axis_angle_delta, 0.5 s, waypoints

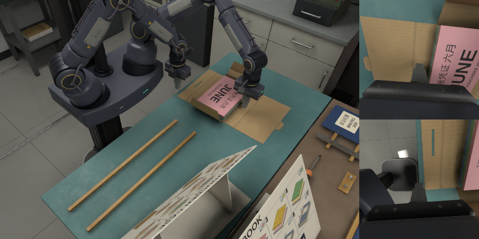R 266 182 36, 0 0 -100, 100 4 0, 0. L 564 275 41, -1 0 -100, -100 -4 1, 0. Base. Camera 935 -561 902, -45 51 -74, 75 66 0

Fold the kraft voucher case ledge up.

right position: 0.3 0.1 -2.2
left position: -0.1 0.0 -3.0; rotation: -0.54 -0.61 -0.58 0.9
base: 0.0 0.0 0.0
